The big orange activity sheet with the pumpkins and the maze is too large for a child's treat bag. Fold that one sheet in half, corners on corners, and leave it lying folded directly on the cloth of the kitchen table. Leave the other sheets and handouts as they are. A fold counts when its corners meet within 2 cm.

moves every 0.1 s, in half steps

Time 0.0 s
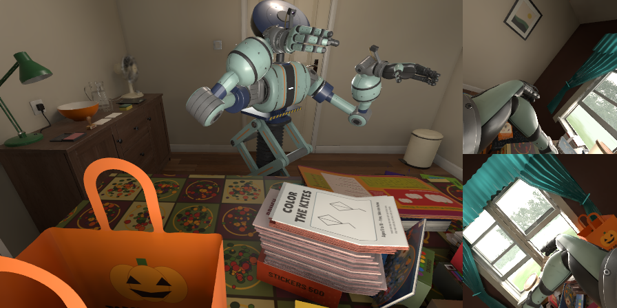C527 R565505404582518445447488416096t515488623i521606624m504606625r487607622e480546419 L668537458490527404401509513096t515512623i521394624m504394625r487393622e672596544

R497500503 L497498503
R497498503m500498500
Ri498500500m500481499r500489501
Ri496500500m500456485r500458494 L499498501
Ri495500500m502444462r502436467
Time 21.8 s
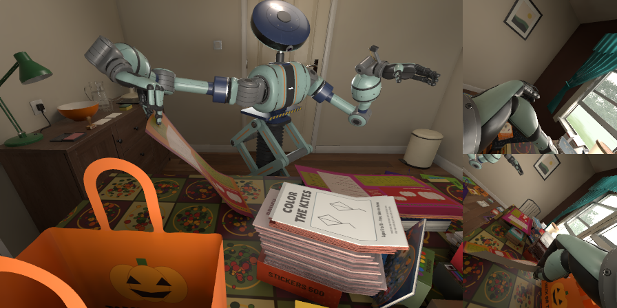C527 R449551393512596474595482475000t514540625i516553626m506545563r490543555e431538484 L668537458490527404401509513096t515512623i521394624m504394625r487393622e672596544

R429518501500496523500e509478470
R449514501499496524500
R475510501499496527500
R501504501501498531500
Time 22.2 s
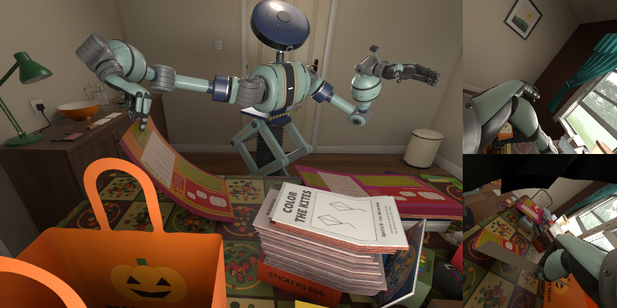C527 R439554392494596474598500478000t514540625i516553626m506545563r490543555e432534482 L668537458490527404401509513096t515512623i521394624m504394625r487393622e672596544

R526500502501500534500
R541502503499500535500
R547506503499500535500
R550512503501500537500
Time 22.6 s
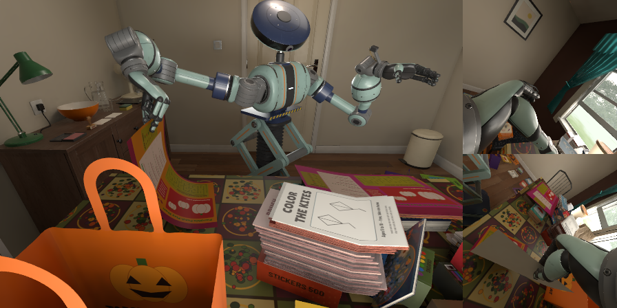C527 R447555393468591474594526478000t514540625i516553626m506545563r490543555e434528486 L668537458490527404401509513096t515512623i521394624m504394625r487393622e672596544

R548518502499500535500
R548524502499500535500
R545528502499502535500
R541536503499502535500
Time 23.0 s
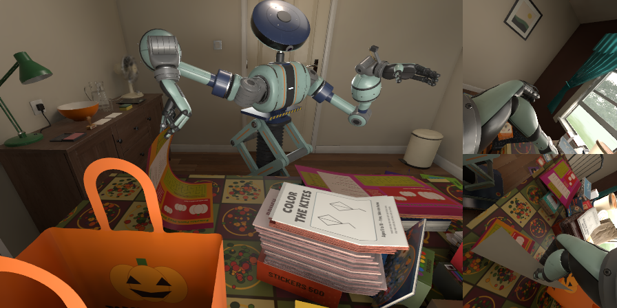C527 R457560393444579474583551478000t514540625i516553626m506545563r490543555e436520486 L668537458490527404401509513096t515512623i521394624m504394625r487393622e672596544

R537542502499500535500
R534546502502500535500
R531550502502500535500
R531552502499498535500
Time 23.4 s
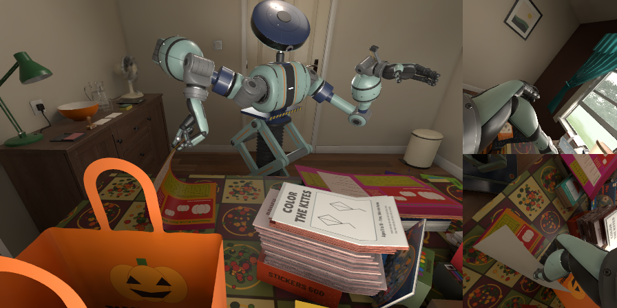C527 R464570393425561475566572478000t514540625i516553626m506545563r490543555e441513480 L668537458490527404401509513096t515512623i521394624m504394625r487393622e672596544

R528556502498498534500
R526562502499500535500
R523564502499500535500
R520568502501500531500
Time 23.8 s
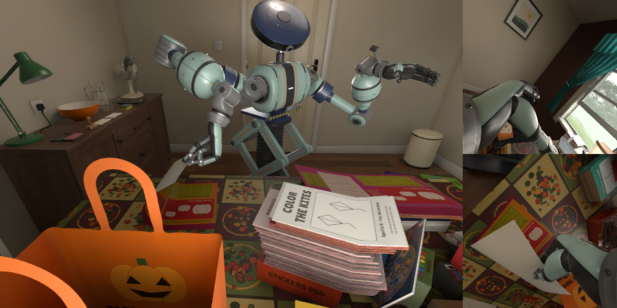C527 R469581393413541474547585478000t514540625i516553626m506545563r490543555e447510466 L668537458490527404401509513096t515512623i521394624m504394625r487393622e672596544

R517568502499500527500
R514564503499500521500
R511560503500500514500
R509552503500500508500
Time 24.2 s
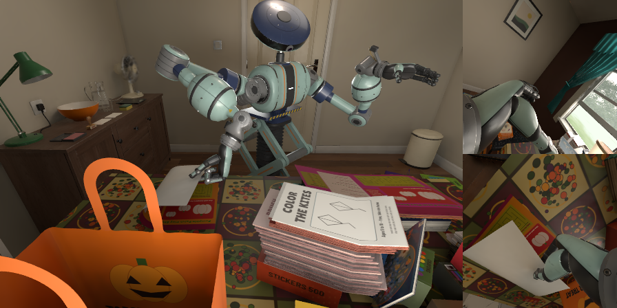C527 R473595393407527475532592478000t514540625i516553626m506545563r490543555e451518451 L668537458490527404401509513096t515512623i521394624m504394625r487393622e672596544

R506544503499498504500
R503530503499498504500
R500516503
R499506501
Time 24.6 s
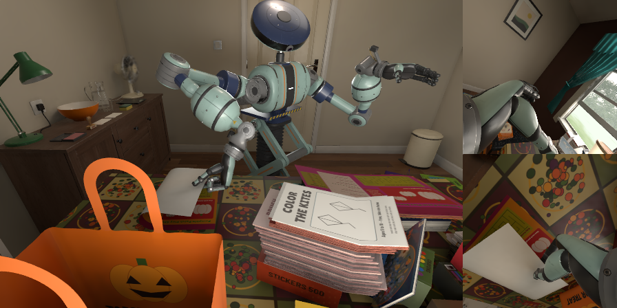C527 R474602393406523474529593478000t514540625i516553626m506545563r490543555e452524446 L668537458490527404401509513096t515512623i521394624m504394625r487393622e672596544

hold
hold
hold
hold
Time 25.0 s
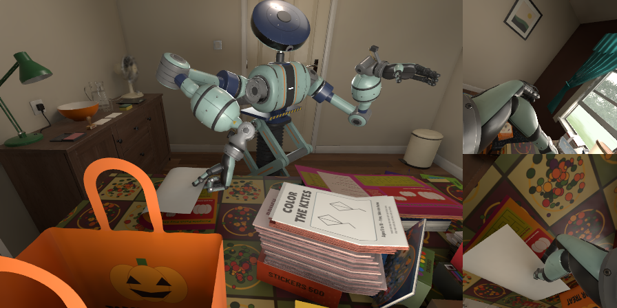C527 R474603393406524474530593478000t514540625i516553626m506545563r490543555e452524446 L668537458490527404401509513096t515512623i521394624m504394625r487393622e672596544

hold
R497496500
hold
hold
hold
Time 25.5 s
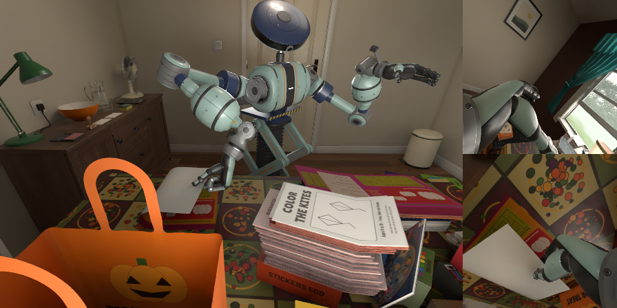C527 R474602393406524474530593478000t514540625i516553626m506545563r490543555e452524446 L668537458490527404401509513096t515512623i521394624m504394625r487393622e672596544

hold
hold
R502504507500498497500
R507510513500494494500
R513514518500490489500
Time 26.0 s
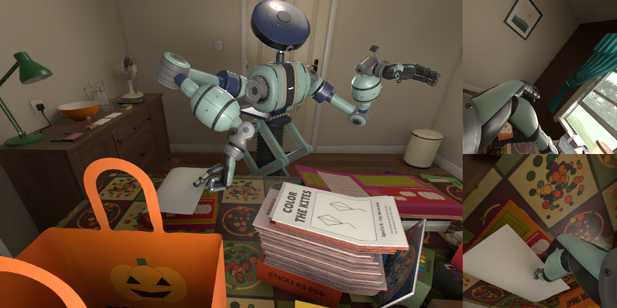C527 R475604394407526472532592479000t514540625i516553626m506545563r490543555e452523447 L668537458490527404401509513096t515512623i521394624m504394625r487393622e672596544

R519520524500488486500
R522522526501486484500
R520524525501486484500
R516524521500488486500
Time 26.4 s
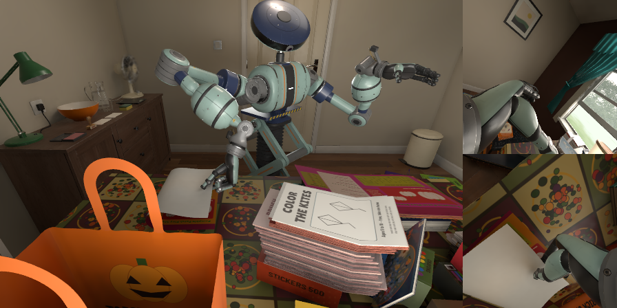C527 R480608398413535465543589482000t514540625i516553626m506545563r490543555e451521449 L668537458490527404401509513096t515512623i521394624m504394625r487393622e672596544

R512524517501492487500
R506524508500496489500
R502526504500498492500
R500526503500498494500
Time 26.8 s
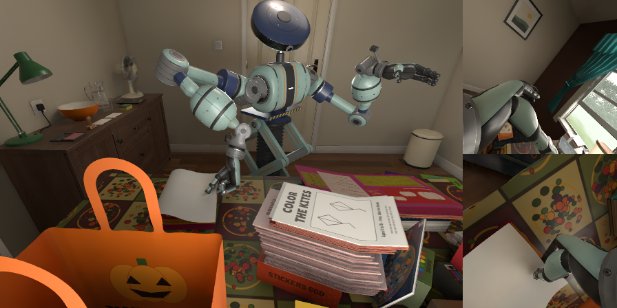C527 R483615400419543460552584485000t514540625i516553626m506545563r490543555e451521450 L668537458490527404401509513096t515512623i521394624m504394625r487393622e672596544

R500522503500500494500
R499516501500500494500
R499512501498500496500
hold
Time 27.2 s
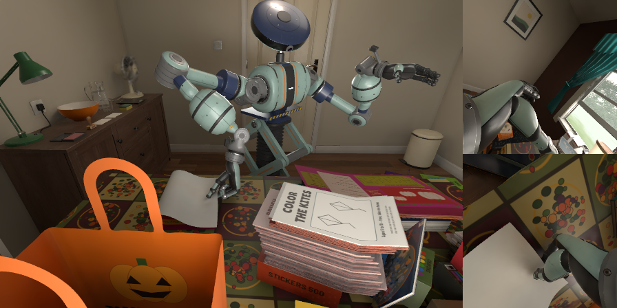C527 R483619400420545460554583485000t514540625i516553626m506545563r490543555e451523449 L668537458490527404401509513096t515512623i521394624m504394625r487393622e672596544

hold
hold
R497498500498500496500t502514495i502487495m500500501r500499501
R497496500500500492500t501509497i501492497m500499505r500498504
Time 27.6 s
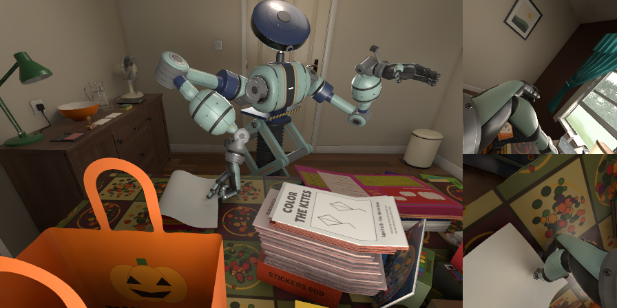C527 R483619400421546460556582484000t514540625i516553626m506545563r490543556e451523449 L668537458490527404401509513096t515512623i521394624m504394625r487393622e672596544

R499494501500500486500t501500498i500500499m500498508r500496507
R500492500498500482500t501501499m500500506r500499506
R499490499498500482500t501497499i500503499m500500506r500499506
R497492500500500480500t501499500m500500502r500500505
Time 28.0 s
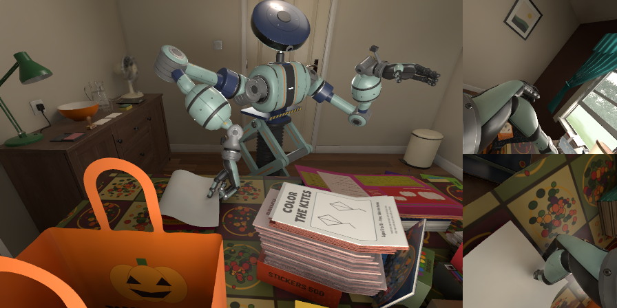C527 R484619400426554460564575484000t515539624i516554625m506544570r490540562e449518454 L668537458490527404401509513096t515512623i521394624m504394625r487393622e672596544

R499494501498498476500t500495500i499506500m500500502
R500494500498498473500t500497500i499503500m500500502r500500501
R500496500499500472500t500495500i499505500
R500496500499500472500t500498500i500502500
